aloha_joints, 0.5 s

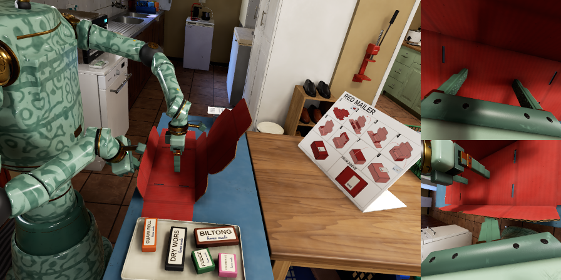R joints 32 52 -60 131 56 -61 77, 365 -96 57, 38 57 -73, 27 -82 -50, 0. L joints 85 7 -108 73 106 -80 92, 492 17 16, 6 0 -100, 0 -100 -1, 99. Torso joints 406. Base. Camera 522 -878 628, 8 86 -50, 99 -2 12
[1.485, 0.126, -1.891, 1.276, 1.853, -1.402, 1.607, 0.90, 0.554, 0.906, -1.048, 2.290, 0.973, -1.073, 1.352, 0.00, 0.406, 0.000, 0.000, 0.000]

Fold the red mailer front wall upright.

[1.474, 0.107, -1.904, 1.252, 1.857, -1.416, 1.600, 0.91, 0.789, 0.781, -1.088, 1.958, 1.440, -1.157, 1.196, 0.00, 0.406, 0.000, 0.000, 0.000]
